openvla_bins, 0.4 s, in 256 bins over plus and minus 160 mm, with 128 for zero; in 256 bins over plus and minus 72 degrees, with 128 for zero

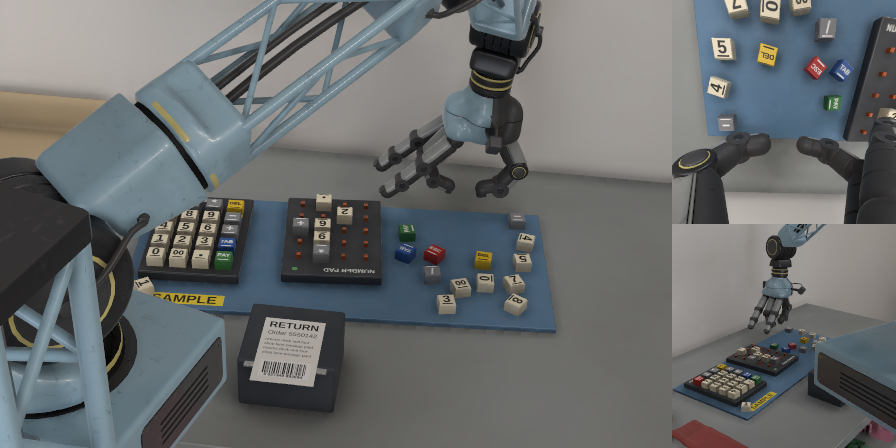R 192 -49 1677, -14 81 57, -99 -11 -8, 30, tips 0 -28 158, 30 118 163, 0 25 160, -30 125 157. Camera 998, 3 -81 -58

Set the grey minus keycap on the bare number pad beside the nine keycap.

183 150 141 128 128 128 51 128 128 128 128 131 125 128 128 128 128 128 128
